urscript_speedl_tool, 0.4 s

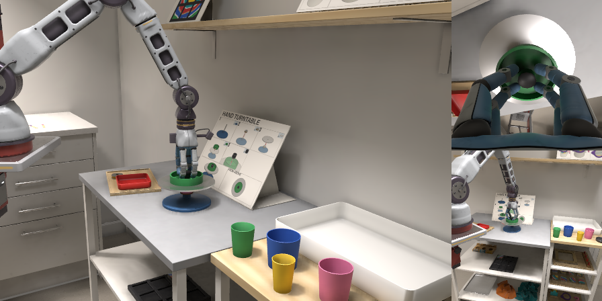R -126 413 1391, 0 100 0, 29 0 -96, 25, tips 19 -20 146, 18 20 147, -18 20 147, -18 -20 147. Base. Camera 523, 0 24 97, 100 -1 0

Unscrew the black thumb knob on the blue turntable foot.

speedl(in_tool([0.000, 0.000, 0.000, -0.02, 0.00, 2.18]), a=5)
rq_move(205)
set_thumb([0.000, 0.000, 0.000])
set_index([0.000, 0.000, 0.000])
set_middle([0.000, 0.000, 0.000])
set_ring([0.000, 0.000, 0.000])
set_base([0.000, 0.000, 0.000])
